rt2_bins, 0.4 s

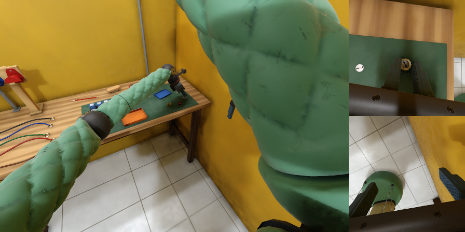R 555 -461 154, 0 0 -100, 0 -100 0, 110. L 940 -317 43, 4 -53 -85, -100 -7 0, 20. Camera 146 -26 601, 71 -20 -67, -27 -96 0

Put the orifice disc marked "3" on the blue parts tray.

0 128 128 128 128 128 128 0 126 142 138 128 128 128 208
